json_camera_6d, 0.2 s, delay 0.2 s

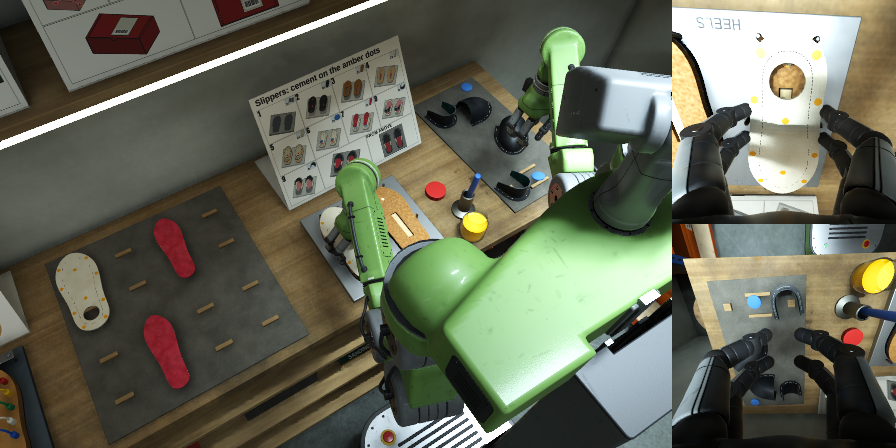R 453 -213 1340, 1 54 84, -86 43 -27, 24, tips 18 -20 147, 18 20 146, -18 20 147, -18 -20 147. L 46 51 1340, 0 54 84, -85 44 -28, 73, tips 19 46 146, 18 -43 146, -18 -48 147, -18 50 147. Base. Camera 1192, 0 -54 -84
{"right": {"position": [0.453, -0.213, 1.340], "rotation": [0.511, 0.720, -0.470, -0.860, 0.431, -0.274], "gripper": 0.024, "thumb": [0.018, -0.020, 0.147], "index": [0.018, 0.020, 0.146], "middle": [-0.018, 0.020, 0.147], "ring": [-0.018, -0.020, 0.147]}, "left": {"position": [0.046, 0.051, 1.340], "rotation": [0.524, 0.713, -0.465, -0.851, 0.442, -0.283], "gripper": 0.073, "thumb": [0.019, 0.046, 0.146], "index": [0.018, -0.043, 0.146], "middle": [-0.018, -0.048, 0.147], "ring": [-0.018, 0.050, 0.147]}, "base": [0.000, 0.000, 0.000]}

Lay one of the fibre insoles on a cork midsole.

{"right": {"position": [0.453, -0.213, 1.340], "rotation": [0.511, 0.720, -0.470, -0.860, 0.432, -0.273], "gripper": 0.024, "thumb": [0.018, -0.020, 0.147], "index": [0.018, 0.020, 0.146], "middle": [-0.018, 0.020, 0.147], "ring": [-0.018, -0.021, 0.147]}, "left": {"position": [0.045, 0.045, 1.330], "rotation": [0.524, 0.713, -0.465, -0.852, 0.441, -0.283], "gripper": 0.059, "thumb": [0.019, 0.029, 0.145], "index": [0.018, -0.016, 0.141], "middle": [-0.018, -0.023, 0.145], "ring": [-0.018, 0.023, 0.144]}, "base": [0.000, 0.000, 0.000]}
